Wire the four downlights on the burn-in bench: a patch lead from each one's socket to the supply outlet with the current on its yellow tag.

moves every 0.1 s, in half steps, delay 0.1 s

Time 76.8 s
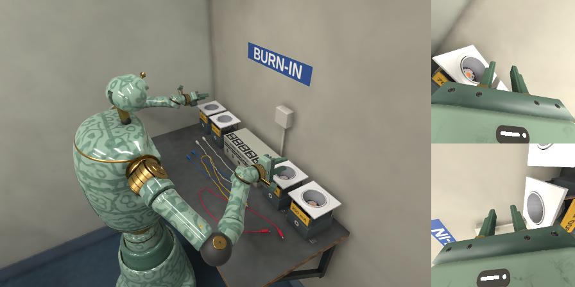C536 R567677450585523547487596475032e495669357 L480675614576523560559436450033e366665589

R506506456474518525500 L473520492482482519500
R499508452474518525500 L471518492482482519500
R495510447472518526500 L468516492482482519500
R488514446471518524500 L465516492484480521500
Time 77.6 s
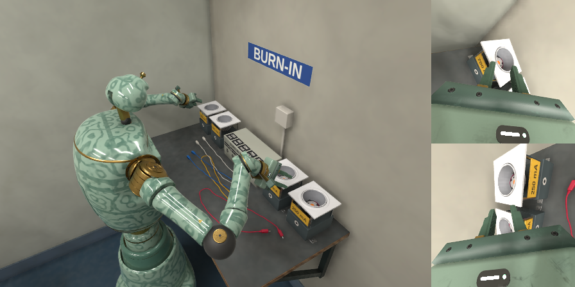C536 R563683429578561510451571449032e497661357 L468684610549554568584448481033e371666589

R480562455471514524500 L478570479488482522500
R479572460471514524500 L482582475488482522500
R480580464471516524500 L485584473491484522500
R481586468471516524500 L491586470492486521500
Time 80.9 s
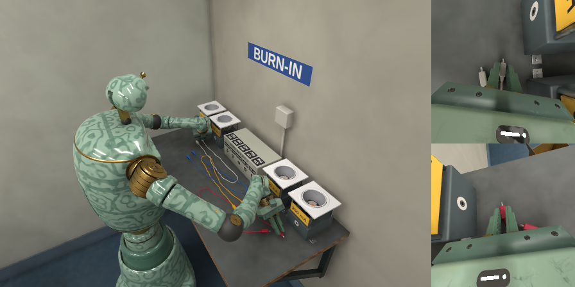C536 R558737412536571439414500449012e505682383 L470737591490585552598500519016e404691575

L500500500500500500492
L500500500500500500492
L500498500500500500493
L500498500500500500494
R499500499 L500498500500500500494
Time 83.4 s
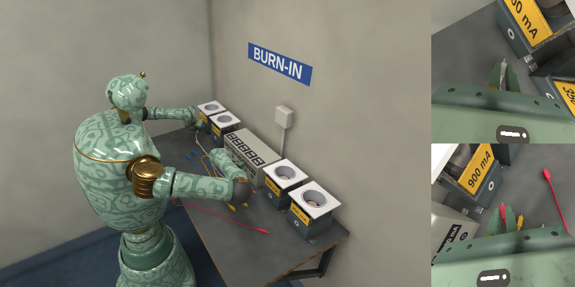C536 R530721464566570472461500408012e515665413 L464725598519584550593500464012e382679585

R444492601500466500500e492490579 L485490516501530499500
R444494601500466500500 L485492516501528499500
R444496601500466500500 L485492516500528500500
R444498601500464500500 L485494516500528500500
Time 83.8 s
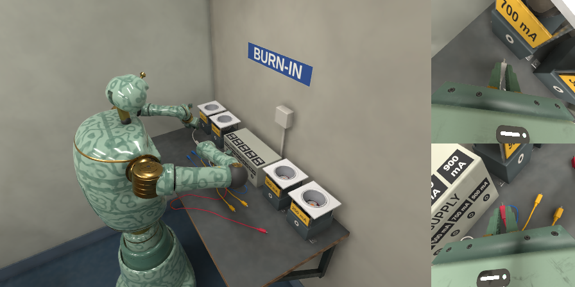C536 R520720483571570487482499402012e513664426 L462723601529584546585500448012e375675587

R444502601501464501500 L484498518500530500500
R446504603503464500500 L485500519501530499500
R444506604501464499500 L489502518501528499500
R443506603501464499500e460526557 L495504518500528500500
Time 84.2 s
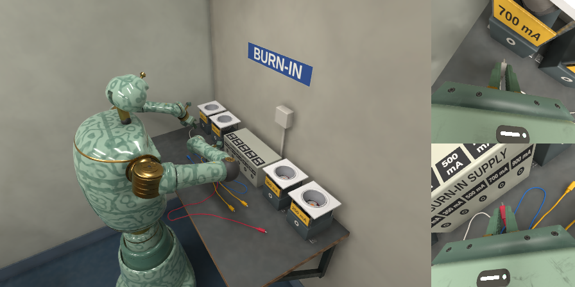C536 R507721508571570507511499401012e505670444 L459723606539584538570500429012e365667588

R443506603501464499500e457528551 L501506518500528500500
R447508601503464500500 L505506517500526500500
R458508596503466500500 L509504516500524500500
R476512585501470499500 L512506513500520500500
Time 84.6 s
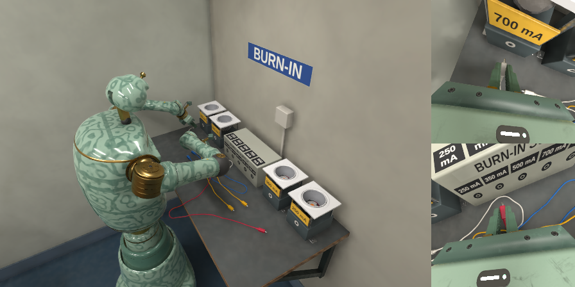C536 R497723527568569523532499405012e498673452 L459725609545584531557500418012e363665588

R498512562500478500500 L514506509501516499500
R516510537501486501500 L512504508501512499500
R521506516501492501500 L510502505500508500500
R517504506 L507500502500506500500
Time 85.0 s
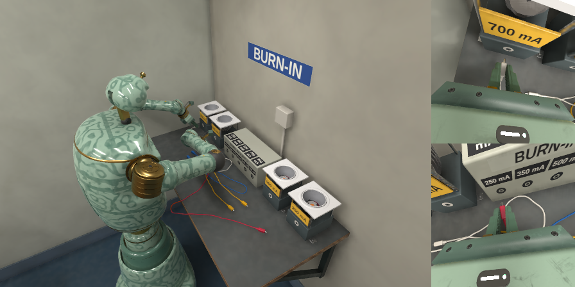C536 R497725539564570532545500411012e493672458 L462726611548584526548500412012e364666588

R510502502500498500500 L504500502
R504500502
hold
hold
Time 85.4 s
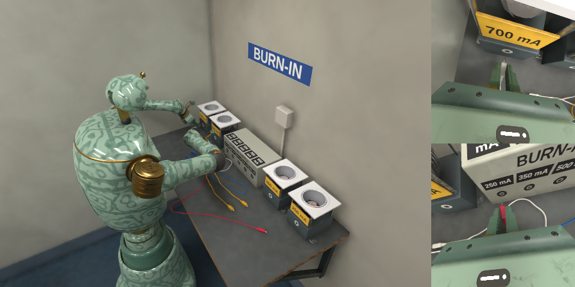C536 R499726539564570533546499411012e494672458 L463726612549584525546500411012e365667588

hold
hold
hold
R500498497 L499498499
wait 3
R507500502 L506500500
R514502503501502501500 L513502502500502503500
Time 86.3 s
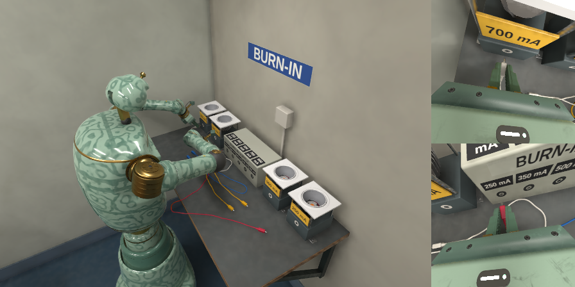C536 R499726539564570533546500411012e494672458 L463726612549584525546500411012e365667588

R520502506 L514502503
R520502506 L514500503
R515500505 L513500505
R513498505 L511498506
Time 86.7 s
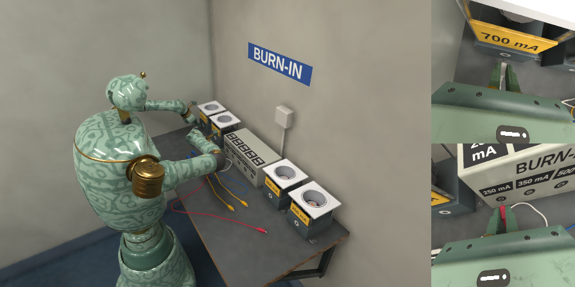C536 R502727540564570533546500411012e494671458 L466727612548584524545500411012e368669588

R515498508 L515498508
R518498511 L519498509
R522498509 L521498511
R527498511 L525498512
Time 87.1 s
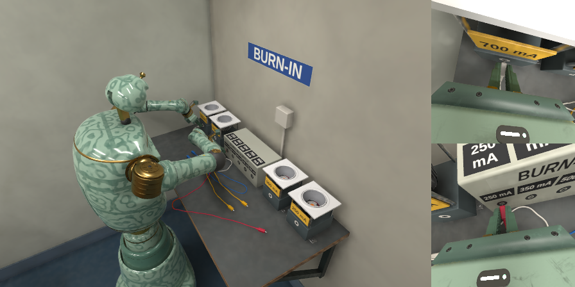C536 R505727542563571532546500411012e494671458 L468727614547585524545500411012e371671588

R529498514 L528498515
R529498514 L532500517
R531498515 L529500517
R532498517 L529500517
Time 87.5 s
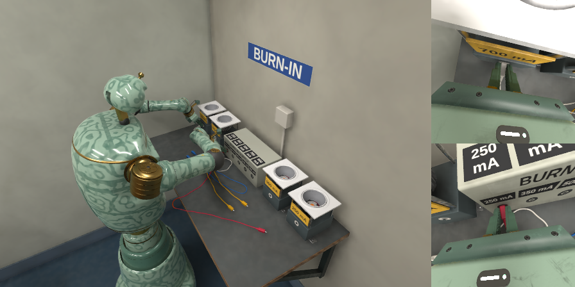C536 R506727542562572532546500411012e493671459 L469727614546586524545500411012e374672588

L532500517
L529498517
R518498508 L517498509
R504498502 L503498500
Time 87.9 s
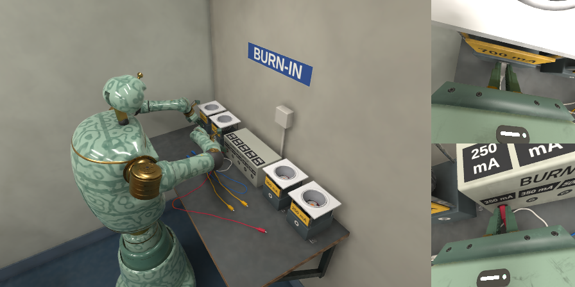C536 R506727542561572531546500411012e493671458 L469727614545586524545501411012e374672588

R499498499 L497498497
R496498496 L496498496
hold
L499498496
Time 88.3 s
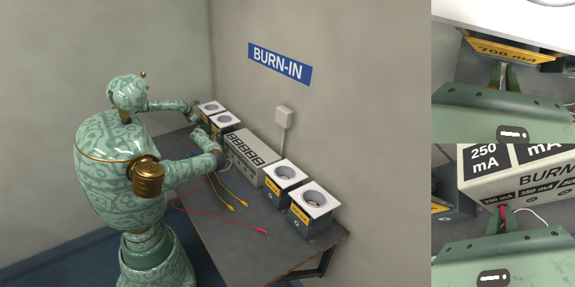C536 R506727542563570533546500411012e494671458 L469727614548584525545500411012e372671588

hold
hold
R499498496500500500520 L497498497500500500520
hold
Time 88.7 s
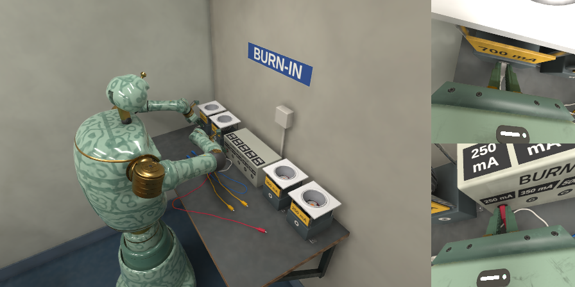C536 R506727542563570533546500411012e494671458 L469727614548584525545500411012e372671588

R493492490 L495492494500496500500
R492486483499502501500 L492488488500492500500
R490478463 L488478478500482500500
R489472444499504501500e532486467 L483472473500474500500
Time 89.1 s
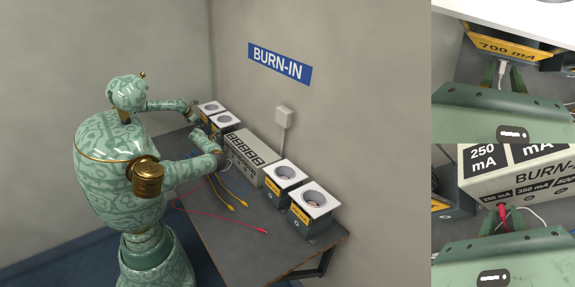C536 R505725540563571532545500411032e497671455 L468725612547584527549500413032e370670588

R503472421499508501500 L485474470500470500500
R517480407498510504500 L488480470500466500500
R529488399497510506500 L492486471500464500500
R536490395497512506500 L495488474500464500500
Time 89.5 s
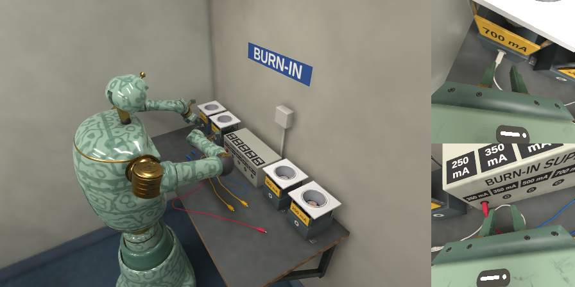C536 R505720525563571530542501409032e504669446 L465721607541584536565500424032e370669588

R538490394497512506500 L497492476499466499500
R536492395497512506500 L497496476500466500500
R536494395497512506500 L498498477500464500500
R538496394497512506500 L498498477500464500500
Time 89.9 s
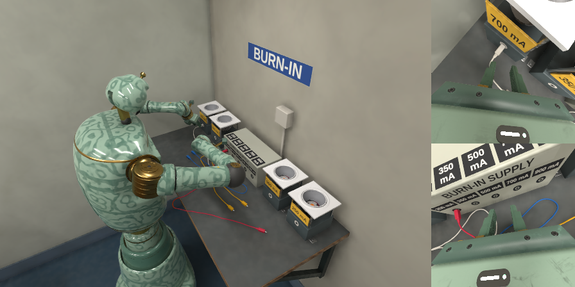C536 R512718504562574524535501406032e512667428 L464719602531584545582500443032e375672588

R538498394497512506500 L498500477500464500500
R536500395497512506500 L498500477501464499500
R538502394497512506500 L496502479500464500500
R538502394497512506500 L496504479500464500500
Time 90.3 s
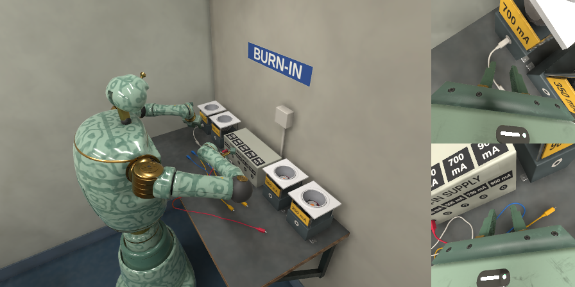C536 R520717482561577518527501404032e516664407 L464719597518584552594500467032e383677586

R536504395498512507500 L498504477500464500500
R535508396498512507500 L498506477500464500500
R538510397498512504500 L498506477500464500500
R538510397498512504500 L498508477501464501500
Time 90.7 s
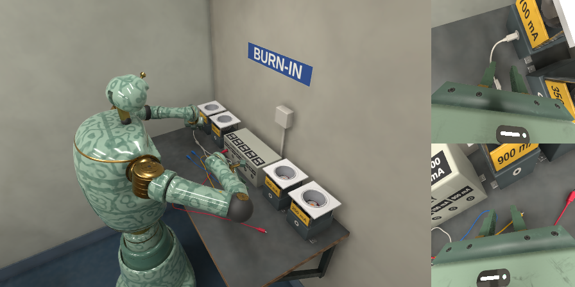C536 R528718459558580512519501402032e512661384 L464720593504584555600500492032e392680584

R535512396500510506500 L498508477500464500500e541490497
R535512396500510506500 L496510479501464499500e540476501
R535512399498510504500 L496514479501464499500e539468504
R534514405498510504500 L496516479500466500500e540466501
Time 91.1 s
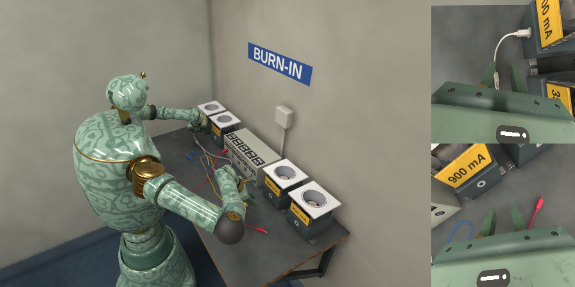C536 R536721435556583506510501400032e501657360 L463722588488583555598500521032e402676584

R530522418498510504500 L498518477499468501500e538470500
R523526434498508504500 L498518480500470500500e534474498
R514526454 L499518484500476500500e527482497
R511520468 L499514487499482499500e519488496
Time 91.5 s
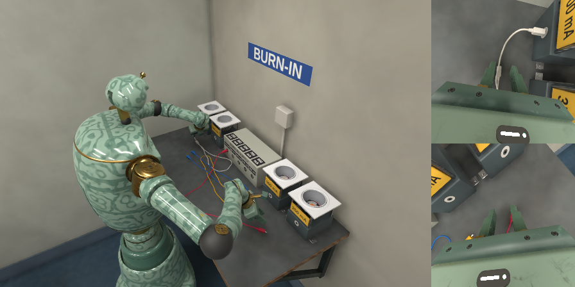C536 R541726420553585503504500400032e495655353 L463726584477583551591500541032e408672584

R505514482500502500500 L499510490499488499500e514490498
R503508489 L499508496500492500500e510492499
L500504497
hold
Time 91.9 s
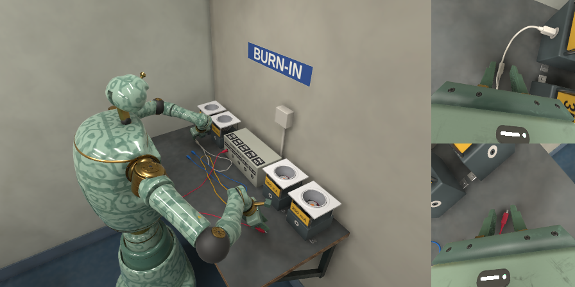C536 R543729415553585502503500400032e493655351 L463729582472583549587500550032e412670583

hold
hold
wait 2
R499500501
hold
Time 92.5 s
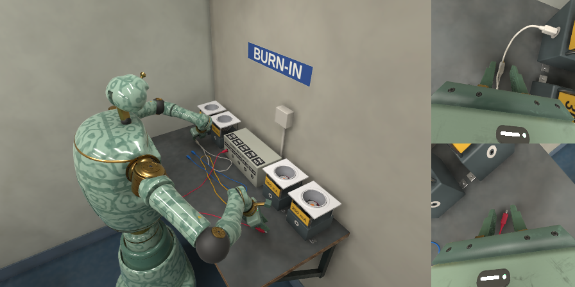C536 R543729415553585502503500400032e493655351 L463729582472583549587500550032e412670583

hold
hold
R497500500500506500500 L500494500500500500509
R496500501500514500500 L500488500500500500530
R491502503500526500500 L499482501
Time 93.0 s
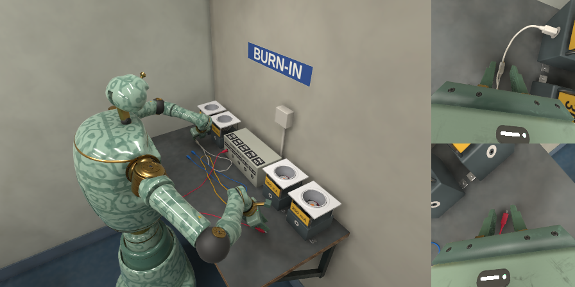C536 R543729415553585500500500400032e494656352 L463728582472583549587500550052e412669583

R489502502500534500500 L499478501500500500513
R489502502501536501500 L499478499
R489504502501536501500 L499480499499500499505
R487508501500538500500e527506535 L500486500
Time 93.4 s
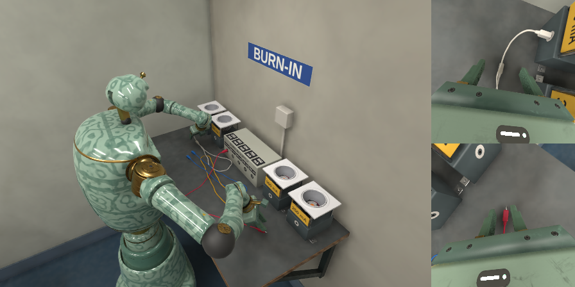C536 R541730416552585489479500402032e497658356 L463724582472583549587500550075e412666584

R487512501499536501500 L500492500500500500500
R493522501499526501500
R494534500501514501500
R497530500500506500500
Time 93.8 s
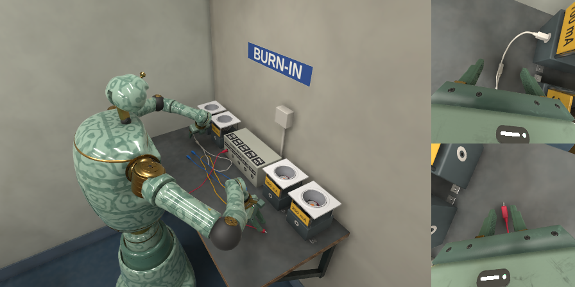C536 R539734416547585476456500410032e502660363 L463722582472583548587500550080e412665584

R499518501500502500491
R500508500
R499504499
hold
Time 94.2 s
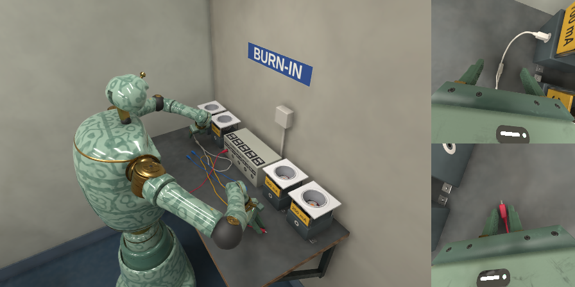C536 R539737416547585476454500411023e503662364 L463722582472583548587500550080e412665584

hold
R500498500500500500477
hold
hold
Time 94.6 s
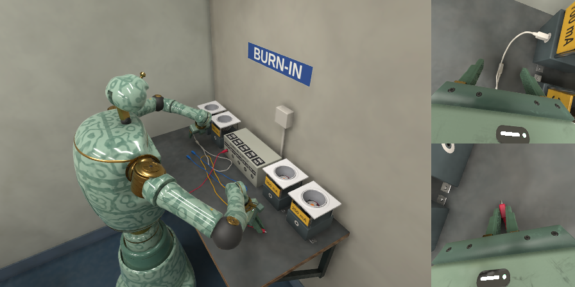C536 R538738416547585476454500411012e503662364 L463722582472583548587500550080e412665584

hold
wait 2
R500494500500496500500 L496502507500500500492
R501488499500492500500 L491506514500500500468
R507476496499484499500 L485514525
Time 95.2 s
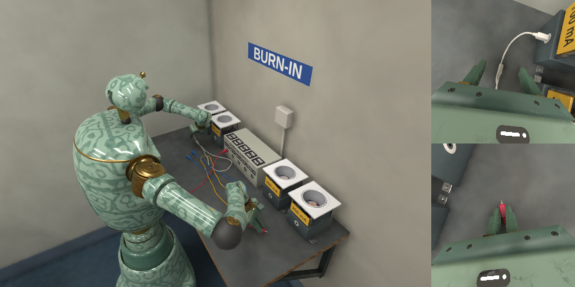C536 R539736416547585477457500410012e502661363 L462723583472583548587500550048e411665585

R510468493499478499500 L479522533500500500480
R514464492501472499500 L477530537
R519464491501470499500 L481534532
R522466491500468497500 L488538519
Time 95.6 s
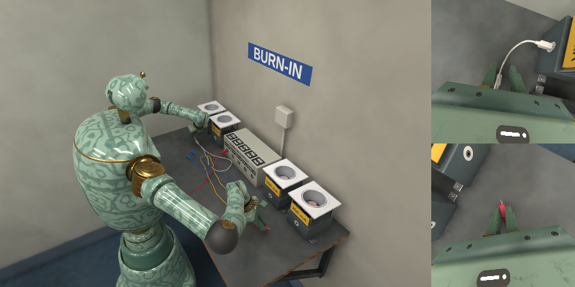C536 R541730415551585485472500404012e499658359 L458728590472583548587500550028e406669585

R523472489499468499500 L493540507501500499496
R526478487499468499500 L490536495
R527482485500468497500 L479526487
R527484485500468497500 L468512481
